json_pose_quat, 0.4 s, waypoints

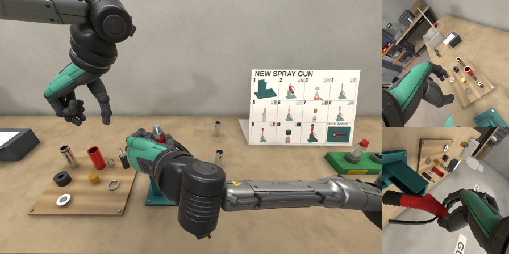R 501 79 952, 98 -4 -18, 0 97 -23, 28, tips 17 24 124, 24 69 125, 7 65 125, -10 43 55, -22 42 51. L 511 221 1004, 0 0 -100, -9 -100 0, 46, tips 15 -16 124, 24 -77 125, 6 -77 125, -10 -40 66, -22 -39 60. Base. Head 0 22. Camera 202 0 1209, 81 0 -59, 0 -100 0
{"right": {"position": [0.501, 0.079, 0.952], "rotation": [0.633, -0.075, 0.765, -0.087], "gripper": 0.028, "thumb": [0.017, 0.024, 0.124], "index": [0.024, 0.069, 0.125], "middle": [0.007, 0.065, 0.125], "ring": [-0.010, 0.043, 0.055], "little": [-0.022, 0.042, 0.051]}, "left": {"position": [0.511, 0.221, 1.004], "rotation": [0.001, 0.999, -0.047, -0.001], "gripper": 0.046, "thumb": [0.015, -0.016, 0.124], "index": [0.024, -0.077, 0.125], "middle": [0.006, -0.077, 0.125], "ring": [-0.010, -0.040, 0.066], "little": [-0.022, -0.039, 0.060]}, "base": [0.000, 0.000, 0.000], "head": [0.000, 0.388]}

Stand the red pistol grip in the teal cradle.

{"right": {"position": [0.498, 0.079, 0.928], "rotation": [0.630, -0.072, 0.768, -0.090], "gripper": 0.014, "thumb": [0.017, 0.049, 0.116], "index": [0.023, 0.059, 0.122], "middle": [0.006, 0.052, 0.119], "ring": [-0.010, 0.043, 0.056], "little": [-0.021, 0.041, 0.051]}, "left": {"rotation": [0.001, 0.999, -0.048, -0.001]}}
